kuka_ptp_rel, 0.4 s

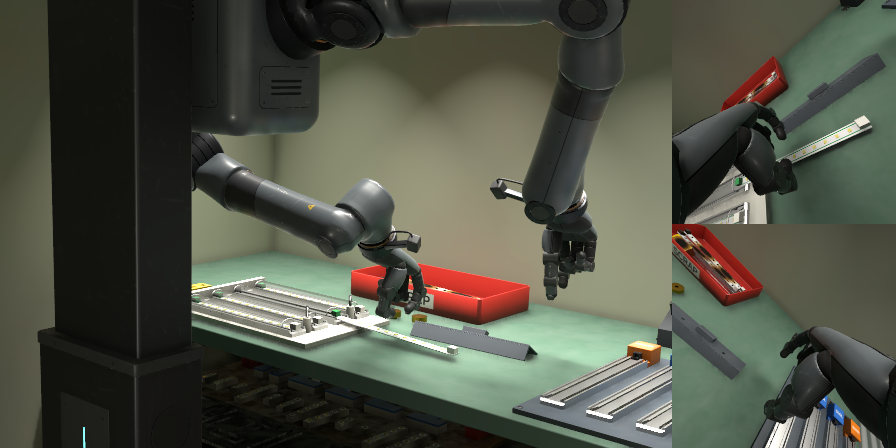R joints 50 92 -100 116 3 -22 93, 481 -324 993, -1 0 -100, 99 16 -1, 46, tips 17 4 122, 27 89 124, 6 44 75, -13 40 66. L joints 32 16 -87 95 -4 -90 101, 398 -71 912, -1 7 -100, -99 -14 0, 17, tips 17 -23 107, 26 -69 108, 6 -44 74, -13 -40 66. Torso joints 856. Base. Camera -890 -1034 1331, 75 64 -16, 65 -76 2

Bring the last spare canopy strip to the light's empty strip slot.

R: PTP_REL {A1 -0.11, A2 0.03, A3 0.06, A4 -0.12, A5 -0.12, A6 0.18, A7 0.09}
L: PTP_REL {A1 -1.06, A2 -0.28, A3 -1.79, A4 -4.64, A5 -1.30, A6 3.97, A7 0.42}
L: GRIP(16.8)
